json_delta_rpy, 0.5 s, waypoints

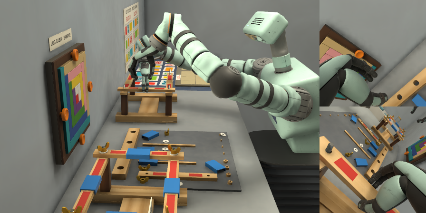R 645 -156 158, 1 1 -100, -1 100 1, 35, tips 12 15 104, 17 63 105, 3 63 105. L 619 180 302, 0 -1 -100, -100 -3 0, 35, tips 13 -16 104, 17 -63 105, 4 -63 105. Base. Camera 469 1400 625, 7 -94 -33, -100 -7 0

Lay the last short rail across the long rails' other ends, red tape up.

{"right": {"position": {"x": -25.1, "y": 45.1, "z": 43.9}, "thumb": {"thumb_x": 0.1, "thumb_y": -0.7, "thumb_z": 0.0}, "index": {"index_x": 0.0, "index_y": 0.1, "index_z": 0.0}, "middle": {"middle_x": 0.0, "middle_y": 0.1, "middle_z": 0.0}}, "left": {"position": {"x": 0.0, "y": -0.1, "z": 0.0}, "rotation": {"roll": 0.1, "pitch": 0.0, "yaw": 0.0}, "thumb": {"thumb_x": -0.1, "thumb_y": -0.1, "thumb_z": 0.0}, "index": {"index_x": 0.0, "index_y": -0.1, "index_z": 0.0}}, "base": {"forward": -0.1, "left": 0.1, "turn_left": 0.0}}
